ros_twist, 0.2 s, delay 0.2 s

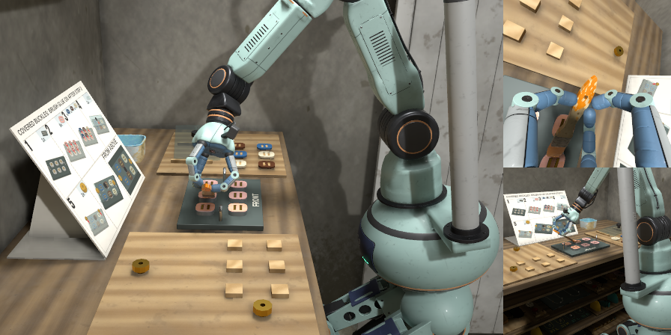R 436 147 95, 20 60 -77, 98 -15 14, 18, tips 0 -24 132, 14 8 129, -7 8 129. Base. Camera 361 1170 539, -3 -93 -36, -100 2 3

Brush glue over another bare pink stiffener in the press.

twist: {linear: {x: -0.142, y: 0.002, z: 0.001}, angular: {x: 0.00, y: 0.00, z: 0.00}}
gripper: {position: 0.002}
thumb: {thumb_x: 0.000, thumb_y: 0.000, thumb_z: 0.000}
index: {index_x: 0.000, index_y: 0.000, index_z: 0.000}
middle: {middle_x: 0.000, middle_y: 0.000, middle_z: 0.000}
cmd_vel: {linear: {x: 0.002, y: 0.000}, angular: {z: 0.00}}
